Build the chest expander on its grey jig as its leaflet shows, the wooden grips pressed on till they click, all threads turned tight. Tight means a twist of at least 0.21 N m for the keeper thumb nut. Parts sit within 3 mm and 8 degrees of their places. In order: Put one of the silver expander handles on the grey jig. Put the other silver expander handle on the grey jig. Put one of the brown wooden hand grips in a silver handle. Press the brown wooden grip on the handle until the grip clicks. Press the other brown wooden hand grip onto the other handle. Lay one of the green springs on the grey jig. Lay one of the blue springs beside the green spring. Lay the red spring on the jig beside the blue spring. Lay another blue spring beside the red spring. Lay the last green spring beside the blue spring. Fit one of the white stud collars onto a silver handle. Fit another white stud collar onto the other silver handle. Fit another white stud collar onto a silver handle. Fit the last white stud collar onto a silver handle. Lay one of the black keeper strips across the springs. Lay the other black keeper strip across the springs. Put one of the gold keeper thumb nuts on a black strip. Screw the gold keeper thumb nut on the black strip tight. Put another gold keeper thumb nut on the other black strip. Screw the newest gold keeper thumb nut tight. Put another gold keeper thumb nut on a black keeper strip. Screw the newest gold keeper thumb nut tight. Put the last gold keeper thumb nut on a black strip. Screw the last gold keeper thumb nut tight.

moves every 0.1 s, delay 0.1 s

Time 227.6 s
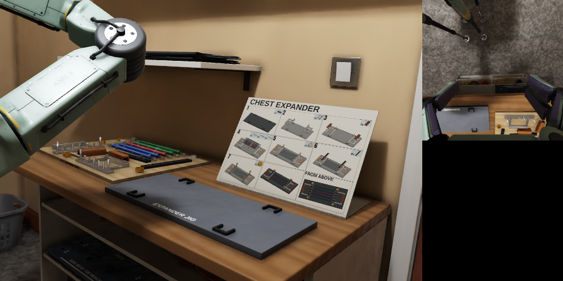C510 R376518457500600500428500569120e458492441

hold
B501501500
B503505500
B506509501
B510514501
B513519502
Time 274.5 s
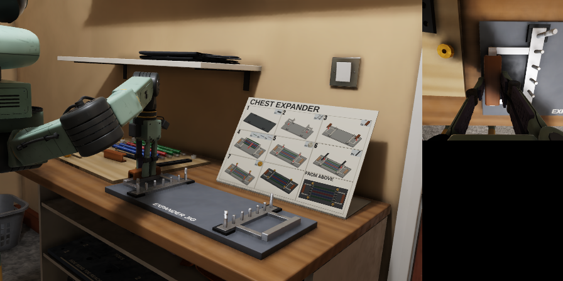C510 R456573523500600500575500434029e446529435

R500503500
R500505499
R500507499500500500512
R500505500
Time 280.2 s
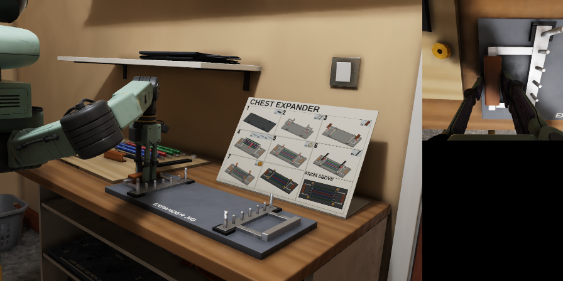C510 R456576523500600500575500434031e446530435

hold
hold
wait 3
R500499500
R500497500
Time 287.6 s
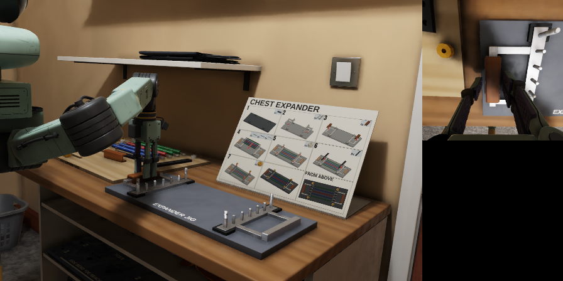C510 R456574523500600500575500434042e445529435

R500506500
hold
hold
R500500500500500500477
hold
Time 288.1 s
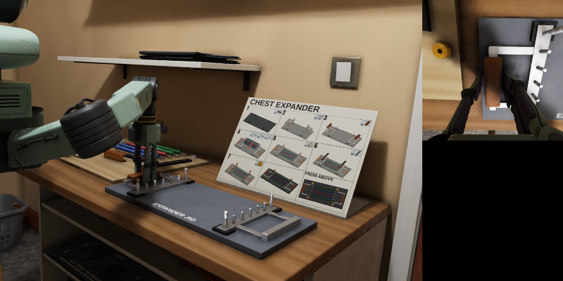C510 R456576523500600500575500434042e446530435

hold
hold
hold
hold
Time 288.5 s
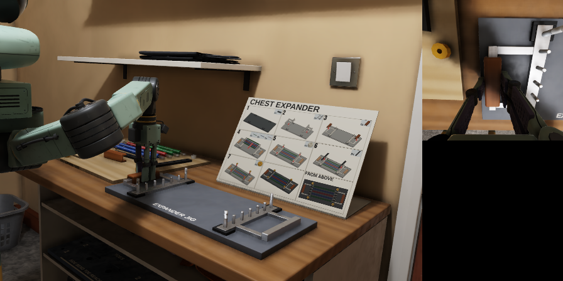C510 R456576523500600500575500434030e446530435

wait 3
R500499500
R500497500
R500494500
hold
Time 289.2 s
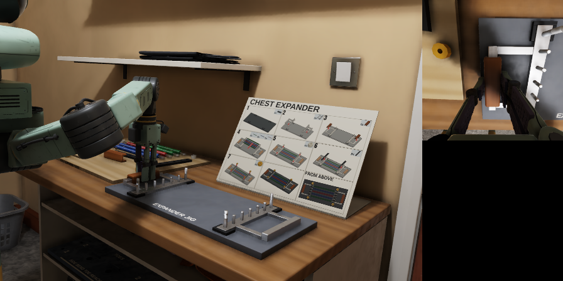C510 R456576523500600500575501434029e446530435

hold
hold
R500500500
R500502500499500499512
R500502500
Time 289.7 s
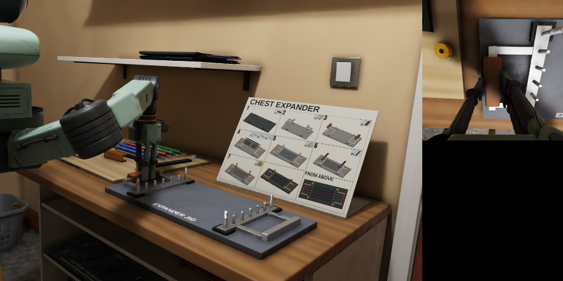C510 R456575523499600501575501434029e446530434

R500502500
hold
R500498500
R500491500
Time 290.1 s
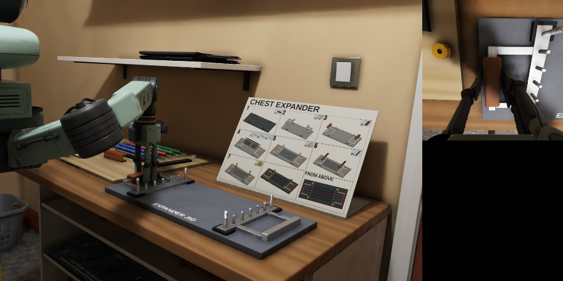C510 R456576523500600500575500434042e446530435

R499486501501500499540
R497488505502500498540
R494492511504500497540
R488496522506499495540
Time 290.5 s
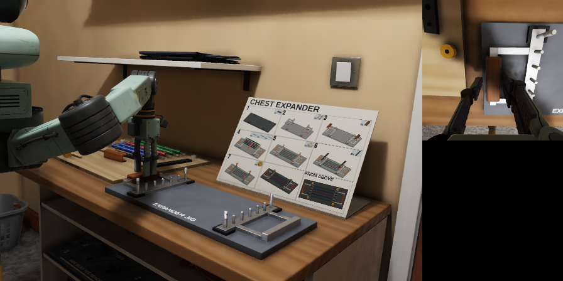C510 R455572524502600501575500434045e445528435

R482496532508498493540
R476497541509498492540
R473497547510499492540
R473498547510499492540e516486531
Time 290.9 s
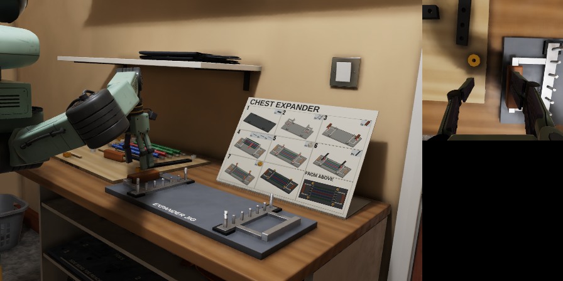C510 R446570539512598514577500436082e449523443

R472498548510498492534e524496540
R472499548510498492500e529505548
R472500549510498492500e528506556
R472500549510499492500e524505561
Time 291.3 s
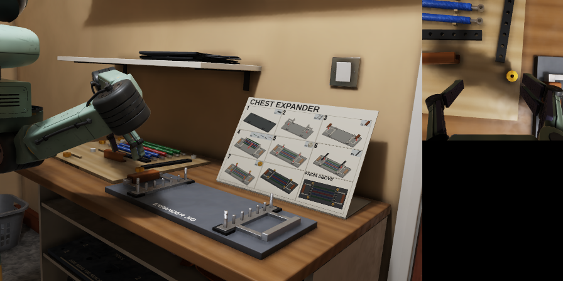C510 R435569557522594527578500438113e457521458

R473500547510499493500e515499560
R475500544510498492500e511500558
R479500537509498492500e506501551
R485502526508499494500e503502535
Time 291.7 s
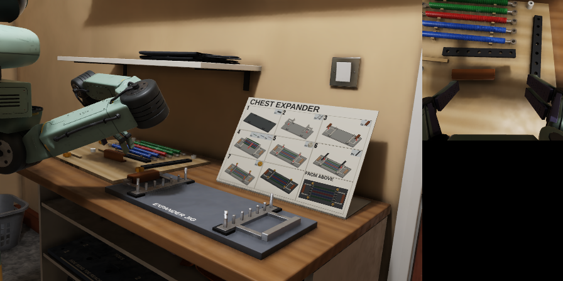C510 R422569577531586540579500439120e463521485

R492502516506499495500e502504522
R497501507
hold
hold
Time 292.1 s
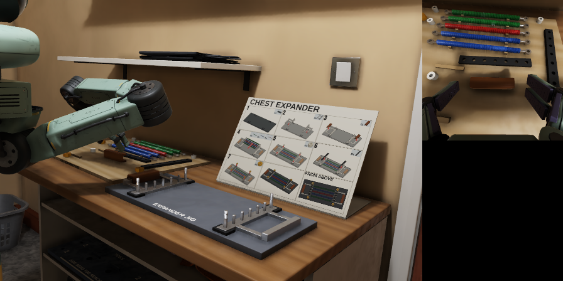C510 R417570585536580548580499440120e464522496

hold
hold
R499510499
R499519499501501500500
R500520499
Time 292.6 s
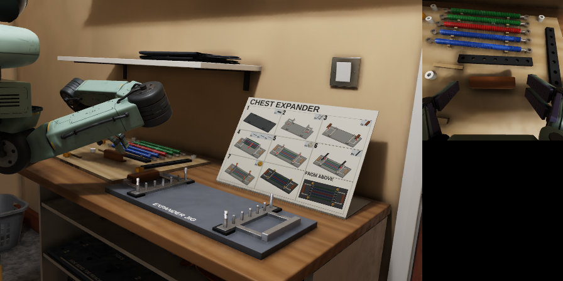C510 R417573584536580548580500440120e464523496

R500514500
R499508500
hold
hold
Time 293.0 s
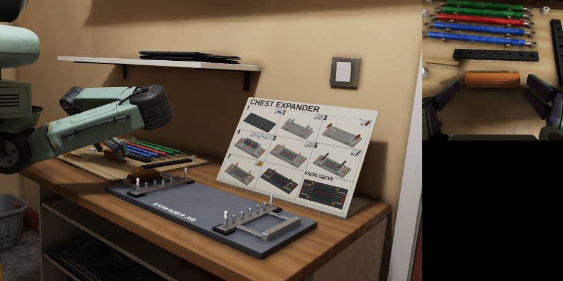C510 R417578584537579548580500440120e464525497

R501500499500500500471
hold
R500500500
hold
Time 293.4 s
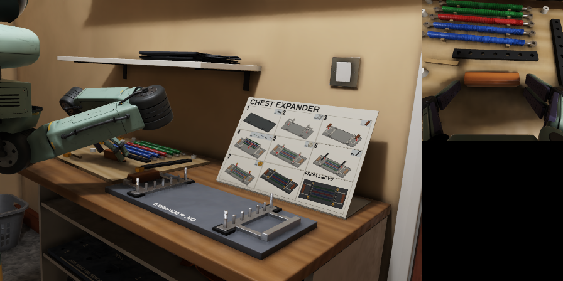C510 R417578584537579548580500440113e464525497

hold
hold
hold
hold
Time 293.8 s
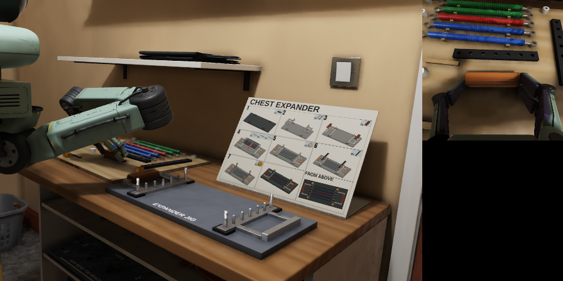C510 R417578584537579548580500440100e464525497

R500500500499500501500
R500498500498500502500
R500496499496501504500
R500495498493503508500
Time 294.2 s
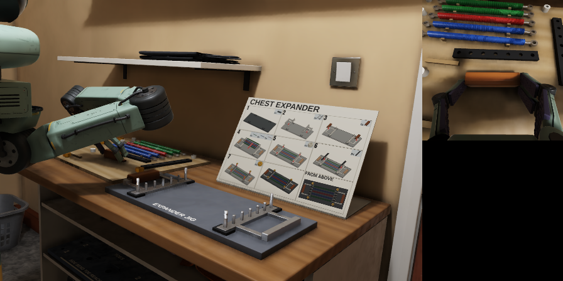C510 R417577584535581547580500439100e464525497

R499496497491503511500
R498498496489503513500
R498498495488504514500
R498498495488504514500
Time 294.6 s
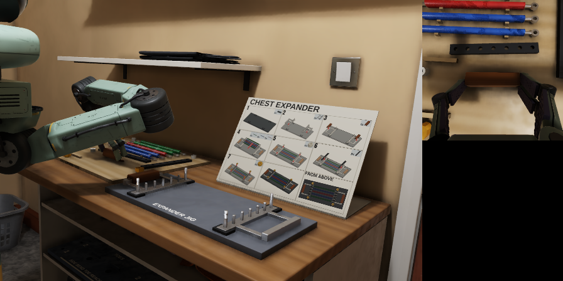C510 R417576583523592532576504435100e465527498

R498498494489504514500
R498499494489504513500
R498499494488503513500
R498500494488503514500
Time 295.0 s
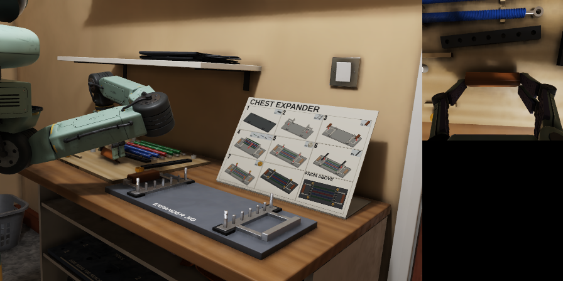C510 R416575580505599514571506430100e466529500

R498500494489504514500
R498500494489504514500
R498501494488504514500
R498501494488504514500e501506505
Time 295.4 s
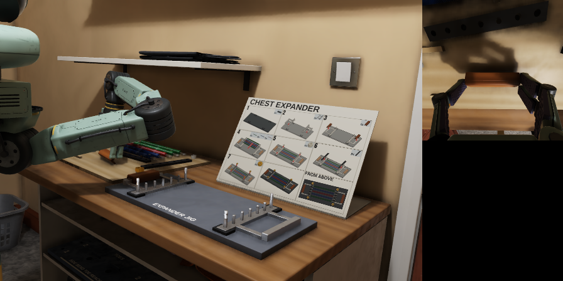C510 R415574577485599496566507425100e466533502

R498501494489504514500e499499503
R498501494489504514500e500502502
R498501495489504514500
R498502495488503513500
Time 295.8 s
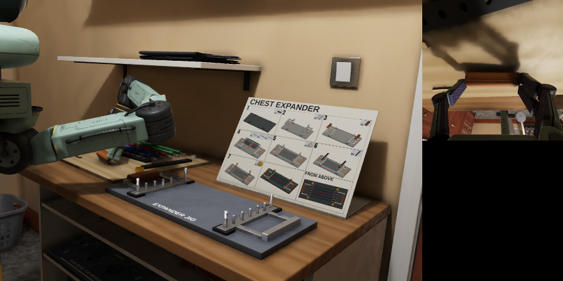C510 R414575575464591480560506420100e467535504

R499502495488503513500
R498502496489504513500
R499503497490503513500e501508504
R499504498492502510500e500501502
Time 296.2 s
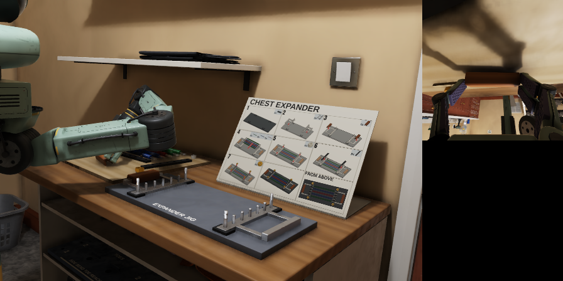C510 R413576573446578467555502416100e467541506

R499504498495502505500e499496502
R500502499498501502500e499496501
R500501500e500500500
R500501500500500500500e500500500
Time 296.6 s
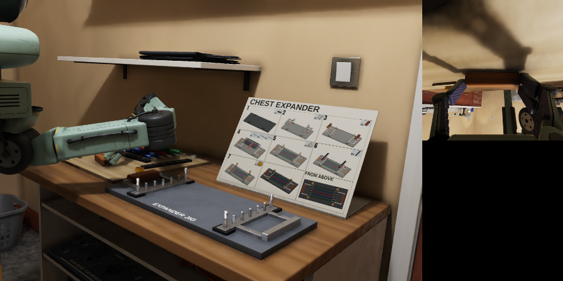C510 R413577572440571463553500415100e467540507

hold
R500501500500500500515
hold
hold
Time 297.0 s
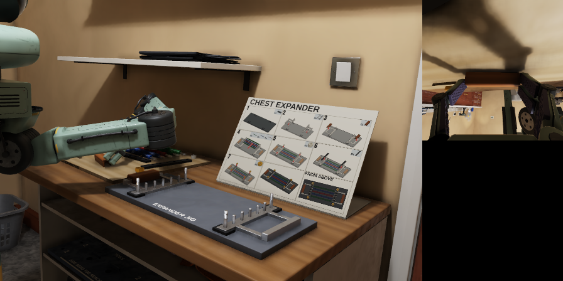C510 R413577572440571462553500415101e467540507

hold
R500499500
R500493500
R500487500
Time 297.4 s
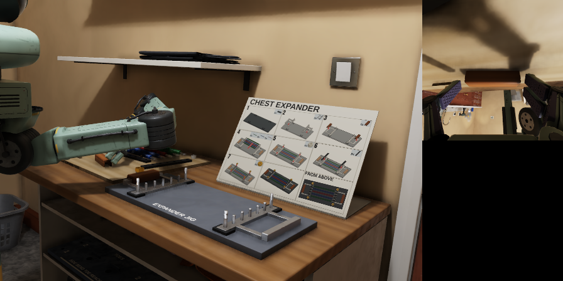C510 R413577572440571462553500415115e467540507

R500488500501498499500
R500493500503495499500
R500496500506490499500e497490505
R500497499507487498500e496485505
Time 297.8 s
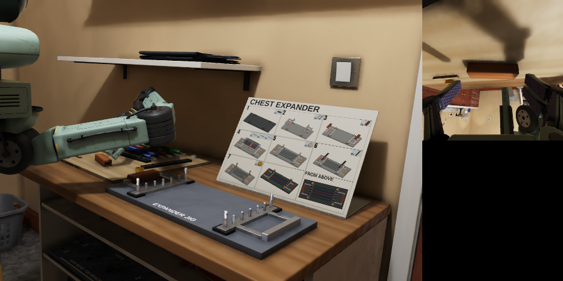C510 R413572572443573462558503418115e467538507

R500497499506488498500
R500498500506490499500
R500499500505491499500
R500499499505492498460
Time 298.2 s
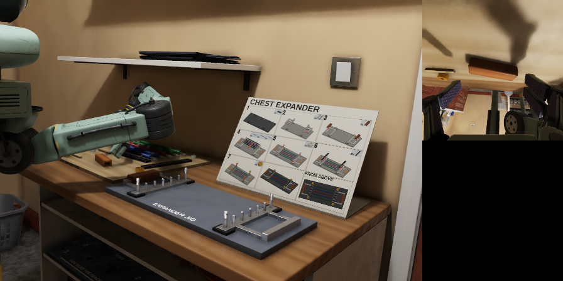C510 R414571572451577460571509430115e465534509

R499499499505492498460e498494502
R500499500505491499460e497489501
R500499500504491499460e495483500
R500499500504492499460
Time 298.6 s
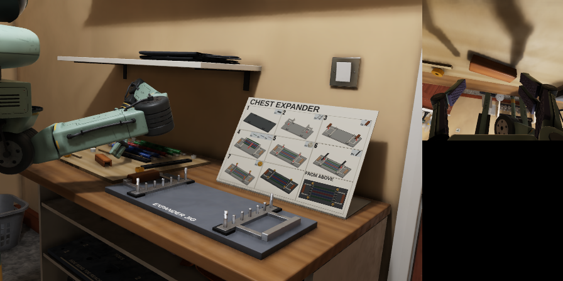C510 R413571572458581460580512441097e465532510

R499499500505492499460
R499499500505491499461
R500500499505491498500
R500499499505492498500
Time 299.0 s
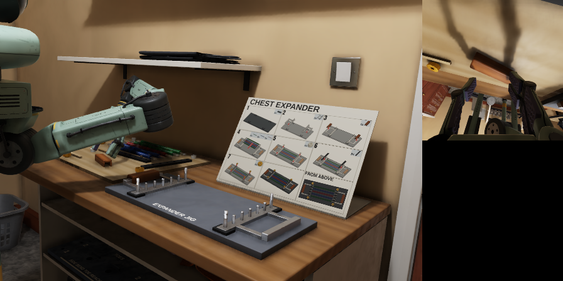C510 R413571572464585461587515453061e464529511

R500499500505492499500
R500500500505492499500
R500500500505492499500
R500499500505491499500
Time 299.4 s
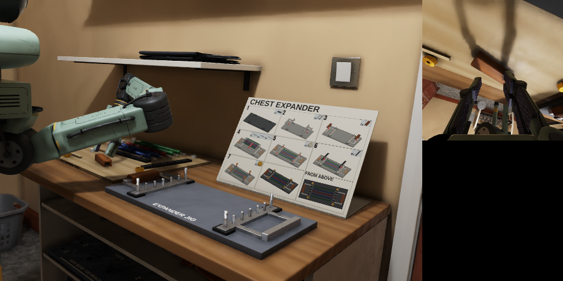C510 R413570572471588463592516465045e464529511

R499499499504491498500
R500500500504491498500
R500500500505492499500e498490496
R500500500505492499500e496483493
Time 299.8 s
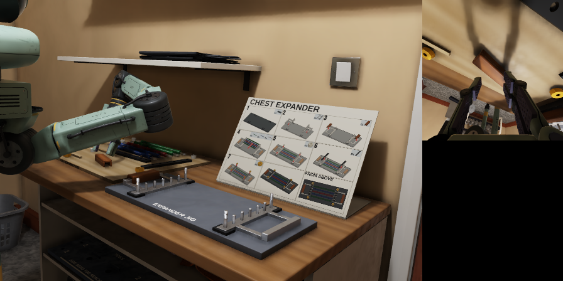C510 R413570572477591466596516479045e464529511

R500499499505492499500
R500499500505491499500
R500500500505492499500
R499500500505492498500
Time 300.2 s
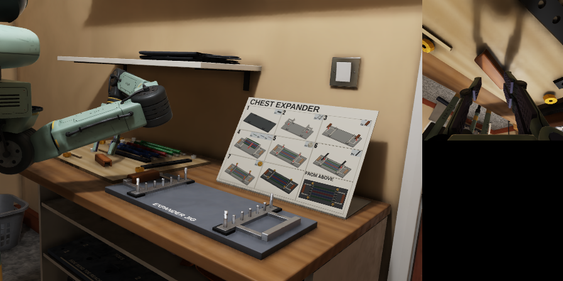C510 R413570571482594471598516493045e463525509

R499500500505492499500
R500500500504491499500
R500500500504491499500
R499500500505491499500
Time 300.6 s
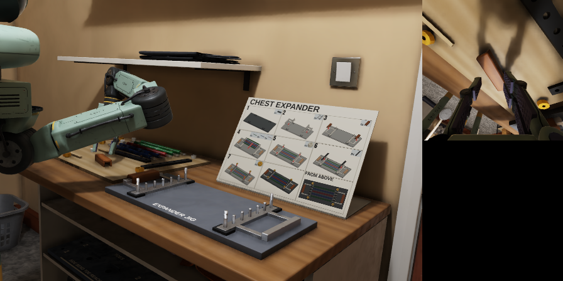C510 R413570571487596475599514506045e463526508

R500500500505492498500
R500500500505492498500
R500500500505492499500
R500500500505491499500
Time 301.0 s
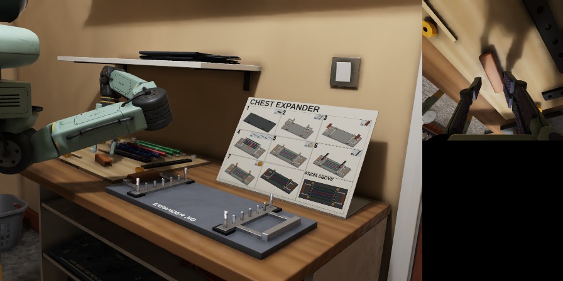C510 R413570571492598482597511520045e464527507

R500501500505491499500
R499500500504492499500
R500500500504492499500
R500500500505491498500e499493491
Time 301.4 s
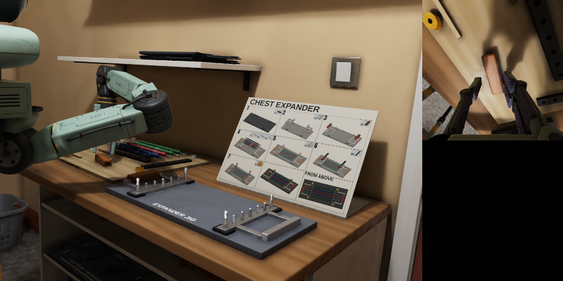C510 R413570572496599488594508533045e465529506

R500500500507489498500e497487486
R499500500508487498500
R500501500506489499500
R500501500504493499500
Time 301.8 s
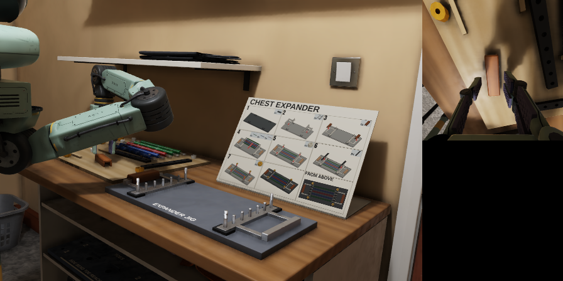C510 R412570571499600498587502549045e464526501

R500501500502497499500
R500500500
hold
hold
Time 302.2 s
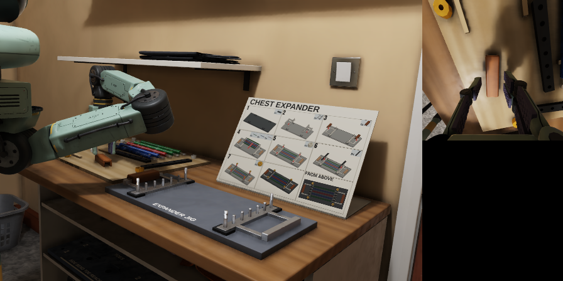C510 R413570571500600500585500553045e465528500

R500509501500499501500
R499517501
R500517501500499500500
R500512500
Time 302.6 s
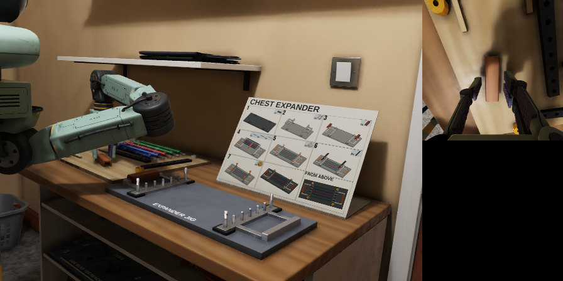C510 R412575572499600500584501554045e466530500

R500506500
hold
hold
R500500500500500500474
hold
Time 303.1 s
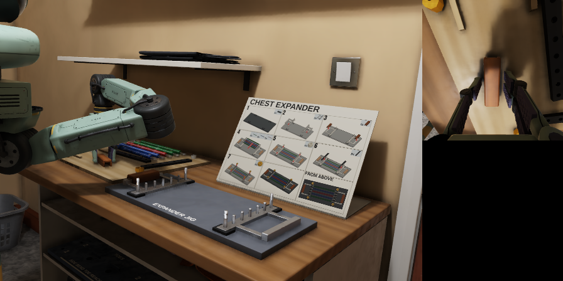C510 R412577572500600500584500554045e466531500

hold
hold
hold
hold
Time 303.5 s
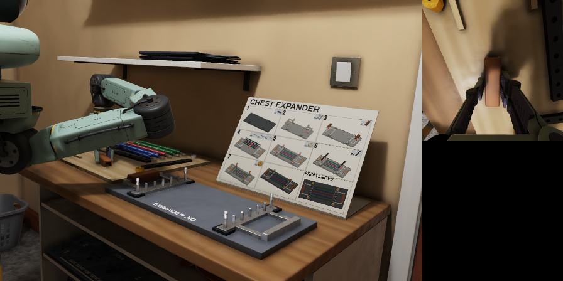C510 R412577572500600500584500554030e466531500

hold
hold
R502497498500501500500
R505494494500503500500
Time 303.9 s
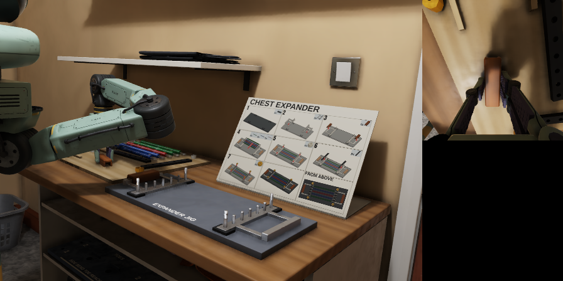C510 R413577572500600500584500554029e466531500

R511491488500506500500
R519490480500509500500
R527490472499511500500
R533491466499511500500e493493448
